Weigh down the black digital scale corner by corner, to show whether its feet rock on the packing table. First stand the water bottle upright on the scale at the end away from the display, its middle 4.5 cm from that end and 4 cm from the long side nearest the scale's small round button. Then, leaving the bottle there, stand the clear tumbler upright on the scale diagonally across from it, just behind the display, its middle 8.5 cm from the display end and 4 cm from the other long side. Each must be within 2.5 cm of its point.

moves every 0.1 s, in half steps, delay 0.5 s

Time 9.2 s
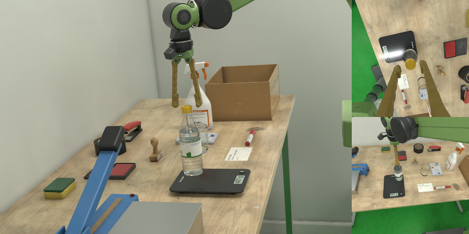C516 R498605647500600500404500527059e625499700

R508532599
R508544594
R508554588
R506562582
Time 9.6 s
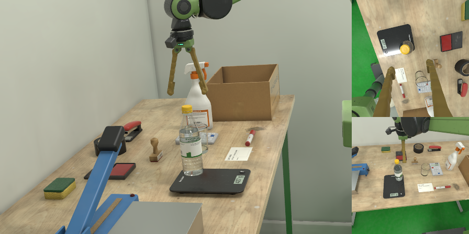C516 R500601661500600500404500527095e630496706

R506566577
R505568572
R505566567
R505560555
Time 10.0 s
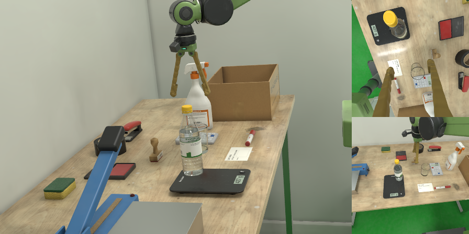C516 R502609681499600499404500527096e632494712

R504552543
R503540527
R502530517
R501518510
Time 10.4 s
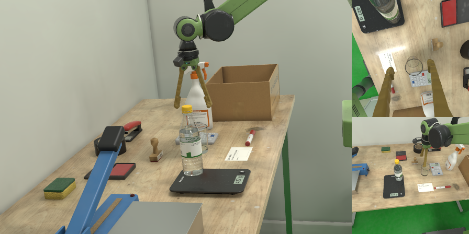C516 R503624697499600499404499527096e629495717

R498510504
hold
R501500501
hold
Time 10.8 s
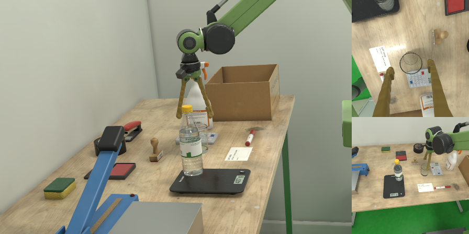C516 R504635705499600500404499527096e624498719

hold
R500510503
R500524503
R500534503
R503536503
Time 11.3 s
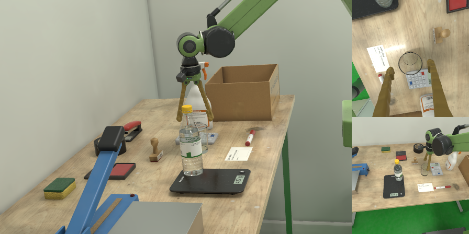C516 R504637706499600500404500527096e622499719

R500532503
R500526503
R500518503
R500512503500500500472
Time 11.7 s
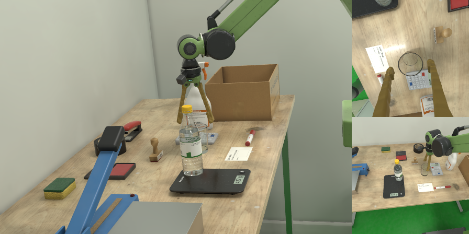C516 R504640706499600500404499527096e621499719

R500506503
R501502501
hold
hold
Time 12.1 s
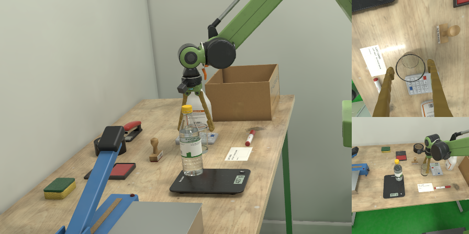C516 R504647706499600500404499527096e617502719

hold
hold
hold
R501484501
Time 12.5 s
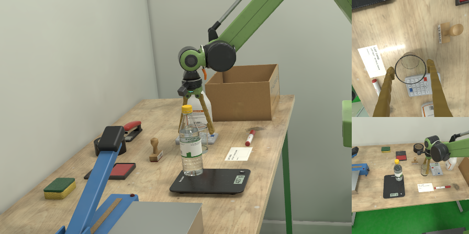C516 R504649706499600500404499527090e616503718

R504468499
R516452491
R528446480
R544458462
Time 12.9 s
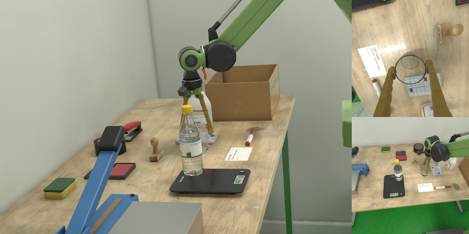C516 R504649706499600500404499527086e616503718

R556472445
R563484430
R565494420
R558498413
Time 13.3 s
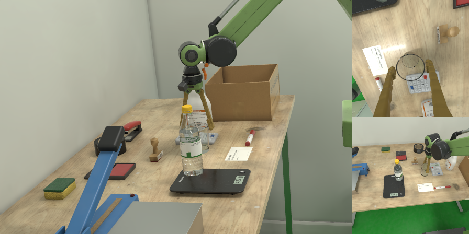C516 R505643705500600500404500527087e620500718

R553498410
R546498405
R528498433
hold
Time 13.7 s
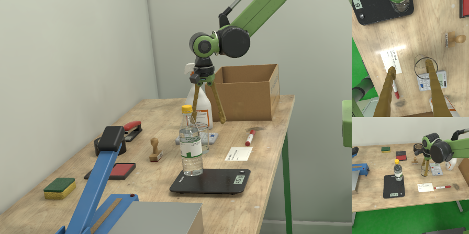C516 R516636693499600501404499527087e631494715

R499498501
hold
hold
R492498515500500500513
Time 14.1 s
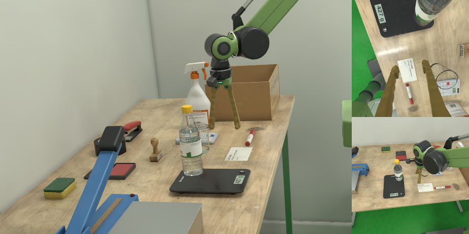C516 R528636673499600501404499527068e638492709

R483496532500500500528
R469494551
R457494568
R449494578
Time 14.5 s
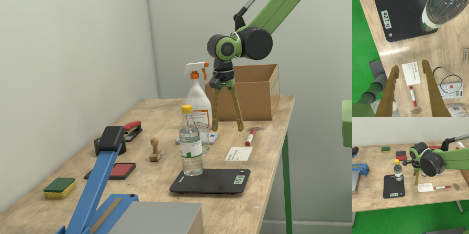C516 R529636669499600500404499527068e638492708

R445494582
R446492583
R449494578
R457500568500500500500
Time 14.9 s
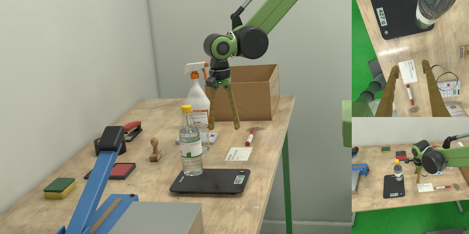C516 R525635675499600500404499527068e636492710

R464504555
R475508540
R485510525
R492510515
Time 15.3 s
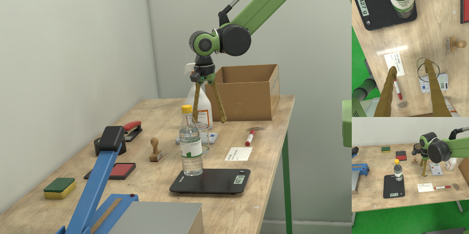C516 R513634692500600500404500527086e630495715

R497508508
hold
hold
hold
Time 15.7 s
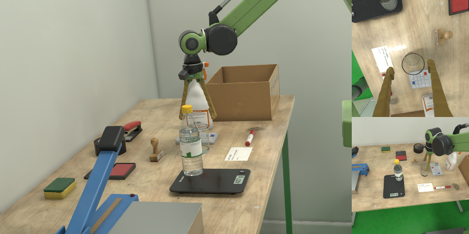C516 R505635704500600499404500527096e624498719

R501510501
R500524500
R500534500
R501536501
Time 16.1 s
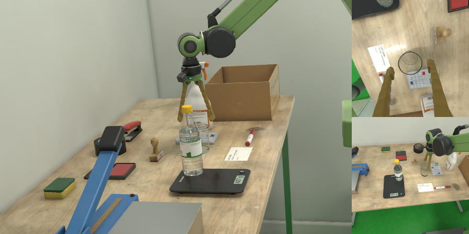C516 R504637706500600500404500527096e623498719

R501532501
R500528503
R500518503
R500510503500500500472
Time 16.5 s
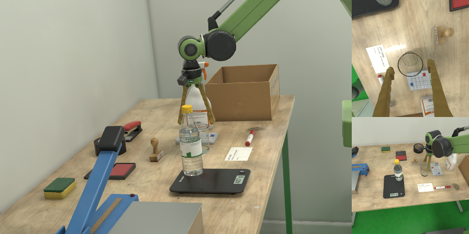C516 R504641705500600500404500527096e621499719

R501506501
R501504501
hold
hold
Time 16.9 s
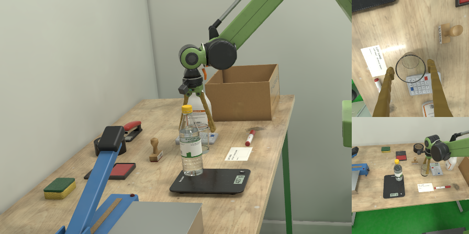C516 R505648705500600500404500527096e617502718

hold
hold
R501484501
R504468499
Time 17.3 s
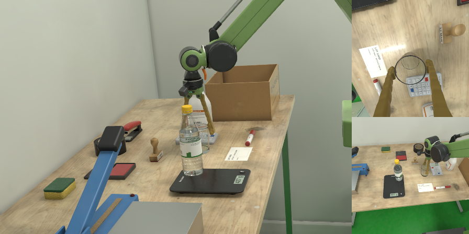C516 R505649705500600500404500527087e616502718

R516452491
R528446480
R544454462
R556468445
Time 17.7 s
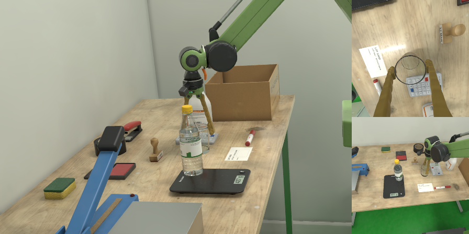C516 R505649705500600500404500527086e616502718

R562482428
R564492419
R558498413
R550498410
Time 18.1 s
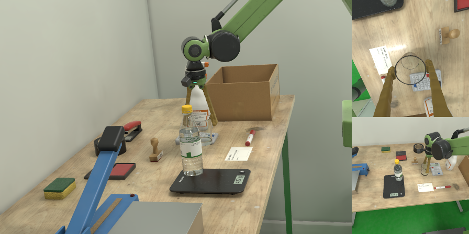C516 R509639702500600500404500527086e623498718

R543496405
R536496401
R525496398
R515496396
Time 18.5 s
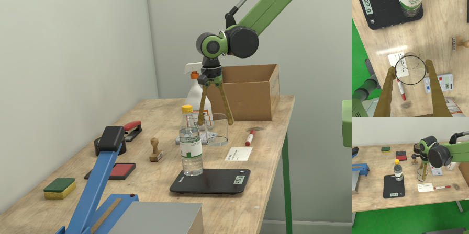C516 R522636685499600501404499527086e634493714

R502496397
R491496396
R474496399
R462496404
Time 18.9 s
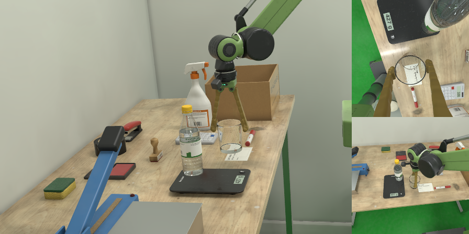C516 R530636664499600501404499527086e638492708

R453498415
R449500430
R449506446
R455512460
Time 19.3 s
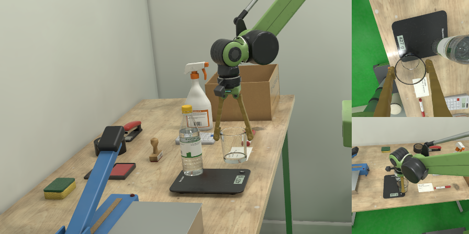C516 R530636641500600501404500527086e636495699

R468514475
R481516488
R492514497
R497508500
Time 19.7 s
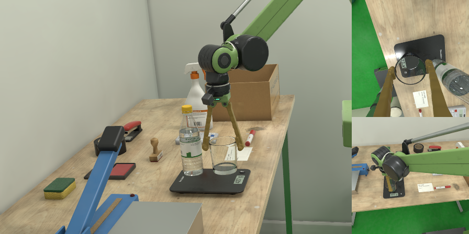C516 R520637623500600501404500527086e627501690

hold
R500496503
hold
hold
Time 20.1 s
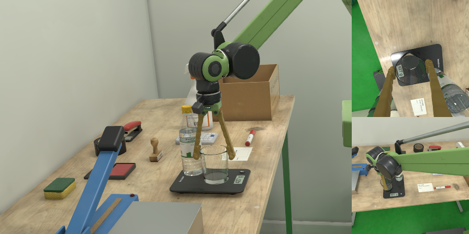C516 R514641618500600500404500527086e620507685

R500502503
R500508503
R500510503
R501506501
R501504501
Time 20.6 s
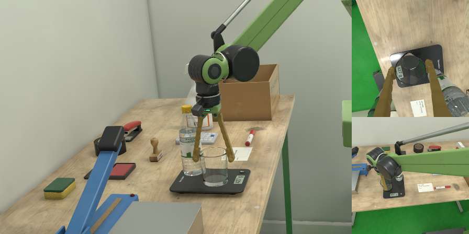C516 R513642618500600500404500527086e619508684

R500504503500500500510
hold
R500500503
hold
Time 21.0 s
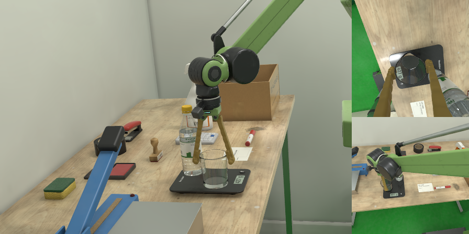C516 R513644618500600500404500527086e619509684

hold
hold
hold
hold
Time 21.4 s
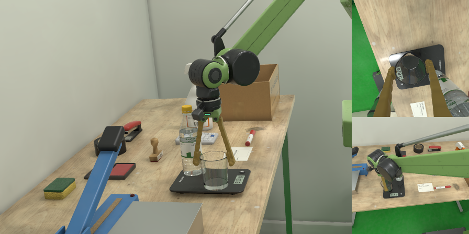C516 R513645618500600500404500527086e618509684

R500482503
R501464501
R504442502
R506424500
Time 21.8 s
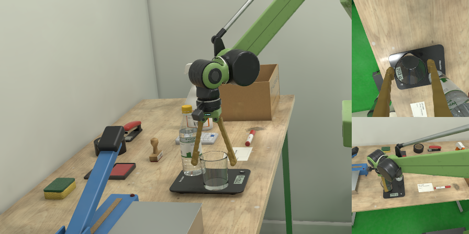C516 R513645618500600500404500527096e618509684

R518414499
R533412497
R547420492
R556432489
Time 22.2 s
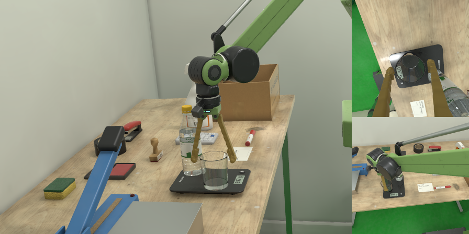C516 R513641618500600500404500527096e620508685

R556450486
R550462489
R536474494
R527482497
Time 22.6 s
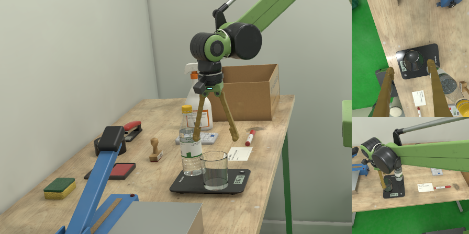C516 R517624617500600500404500527096e628501689

R517488498
R508492500
hold
R501498501
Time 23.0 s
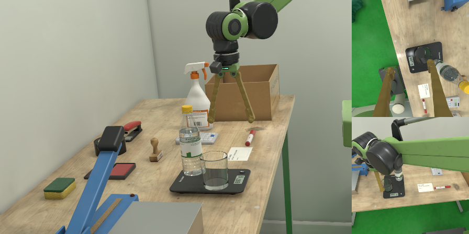C516 R529612614499600500404499527096e639495692

hold
hold
hold
hold
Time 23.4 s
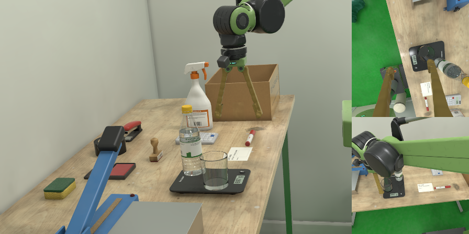C516 R533610613500600500404500527096e642494693

hold
hold
hold
hold
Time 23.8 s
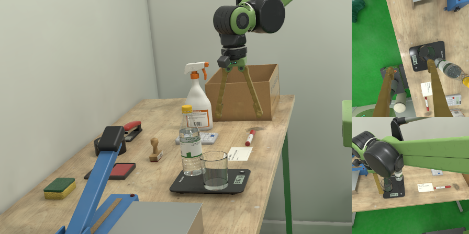C516 R533610612500600500404500527096e642494693

hold
hold
hold
hold
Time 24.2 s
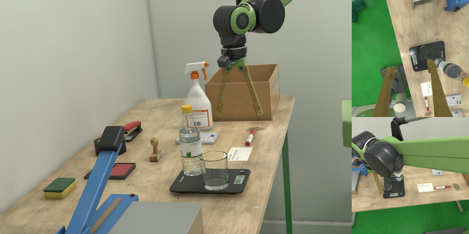C516 R533610612500600500404500527096e642494693

done
